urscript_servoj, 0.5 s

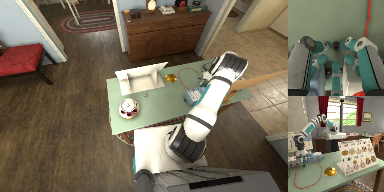R joints 41 60 67 0 53 94, 568 -444 50, 0 0 -100, -71 -71 0, 38, tips 0 -27 146, 25 -8 147, 16 22 146, -16 22 146, -25 -8 146. Torso joints 685. Base. Camera 11 176 837, 52 -6 -85, -12 -99 0
servoj([0.7193, 1.0473, 1.1685, 0.0010, 0.9211, 1.6357])
rq_move(194)
set_thumb([0.000, -0.027, 0.146])
set_index([0.025, -0.008, 0.147])
set_middle([0.016, 0.022, 0.146])
set_ring([-0.016, 0.022, 0.146])
set_little([-0.025, -0.008, 0.146])
set_torso([0.685])
set_base([0.000, 0.000, 0.0000])

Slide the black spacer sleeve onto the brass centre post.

servoj([0.7192, 1.1142, 1.1358, 0.0011, 0.8902, 1.6357])
rq_move(227)
set_thumb([0.000, -0.016, 0.146])
set_index([0.014, -0.005, 0.147])
set_middle([0.009, 0.012, 0.146])
set_ring([-0.009, 0.012, 0.147])
set_little([-0.014, -0.004, 0.147])
